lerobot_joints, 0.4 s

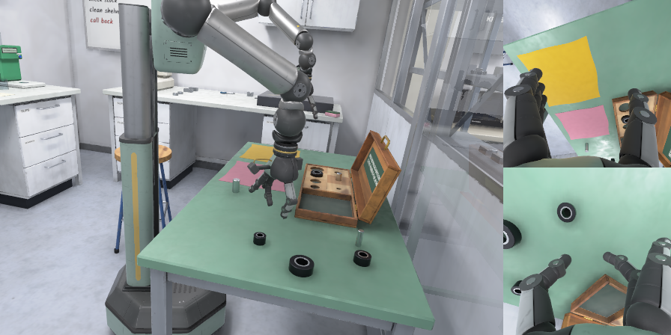R joints 73 88 -103 97 -61 -2 -17, 354 -557 79, -2 4 -100, -42 91 4, 49, tips 0 -34 145, 23 98 133, 0 33 146, -23 102 129. L joints 114 21 -135 93 -53 20 -58, 571 169 205, 0 0 -100, 79 -61 0, 126, tips 0 76 145, 23 -74 147, 0 -74 147, -23 -74 147. Torso joints 854. Base. Camera 183 -1344 465, 11 94 -33, 99 -9 8
{"right_j1.pos": 73.2, "right_j2.pos": 87.7, "right_j3.pos": -102.6, "right_j4.pos": 96.6, "right_j5.pos": -61.3, "right_j6.pos": -1.8, "right_j7.pos": -16.6, "right_grip.pos": 39, "right_thumb_x.pos": 0.0, "right_thumb_y.pos": -34.2, "right_thumb_z.pos": 144.6, "right_index_x.pos": 23.0, "right_index_y.pos": 98.0, "right_index_z.pos": 133.2, "right_middle_x.pos": 0.0, "right_middle_y.pos": 32.6, "right_middle_z.pos": 146.2, "right_ring_x.pos": -23.0, "right_ring_y.pos": 102.3, "right_ring_z.pos": 128.9, "left_j1.pos": 113.6, "left_j2.pos": 21.3, "left_j3.pos": -135.3, "left_j4.pos": 93.4, "left_j5.pos": -52.5, "left_j6.pos": 19.5, "left_j7.pos": -57.9, "left_grip.pos": 100, "left_thumb_x.pos": 0.0, "left_thumb_y.pos": 75.7, "left_thumb_z.pos": 144.9, "left_index_x.pos": 23.0, "left_index_y.pos": -74.1, "left_index_z.pos": 146.5, "left_middle_x.pos": 0.0, "left_middle_y.pos": -74.1, "left_middle_z.pos": 146.5, "left_ring_x.pos": -23.0, "left_ring_y.pos": -74.1, "left_ring_z.pos": 146.5, "t1.pos": 854.5, "forward.pos": 0.0, "left.pos": 0.0, "turn_left.pos": 0.0}

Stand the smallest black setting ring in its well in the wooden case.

{"right_j1.pos": 69.3, "right_j2.pos": 92.3, "right_j3.pos": -104.5, "right_j4.pos": 91.9, "right_j5.pos": -55.8, "right_j6.pos": 1.5, "right_j7.pos": -27.2, "right_grip.pos": 39, "right_thumb_x.pos": 0.0, "right_thumb_y.pos": -34.8, "right_thumb_z.pos": 144.6, "right_index_x.pos": 23.0, "right_index_y.pos": 102.0, "right_index_z.pos": 129.2, "right_middle_x.pos": 0.0, "right_middle_y.pos": 33.0, "right_middle_z.pos": 146.1, "right_ring_x.pos": -23.0, "right_ring_y.pos": 101.7, "right_ring_z.pos": 129.5, "left_j1.pos": 113.5, "left_j2.pos": 21.2, "left_j3.pos": -135.4, "left_j4.pos": 93.2, "left_j5.pos": -52.5, "left_j6.pos": 19.6, "left_j7.pos": -58.0, "left_grip.pos": 100, "left_thumb_x.pos": 0.0, "left_thumb_y.pos": 75.8, "left_thumb_z.pos": 144.8, "left_index_x.pos": 23.0, "left_index_y.pos": -74.1, "left_index_z.pos": 146.5, "left_middle_x.pos": 0.0, "left_middle_y.pos": -74.1, "left_middle_z.pos": 146.5, "left_ring_x.pos": -23.0, "left_ring_y.pos": -74.1, "left_ring_z.pos": 146.5, "t1.pos": 854.5, "forward.pos": -0.1, "left.pos": -0.1, "turn_left.pos": 0.0}
